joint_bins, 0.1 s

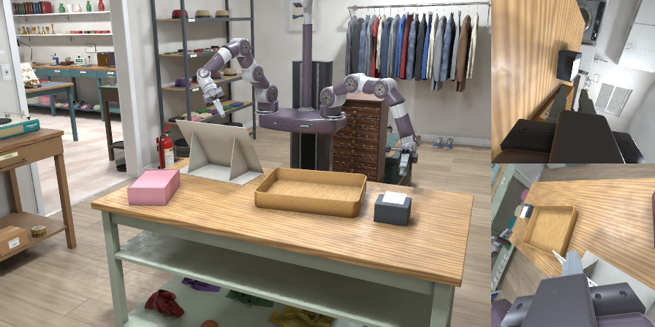R joints 17 42 -21 103 -125 -59 103, 563 -173 1106, 35 63 -70, 57 -73 -37, 0. L joints 68 60 21 75 -73 -65 113, 441 618 903, 96 6 -27, 28 0 96, 26. Torso joints 705. Base. Camera 2365 909 1514, -84 -45 -30, -47 88 -2

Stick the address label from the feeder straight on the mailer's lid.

128 127 128 129 128 128 127 1 128 127 128 129 128 128 128 71 128 133 128 128
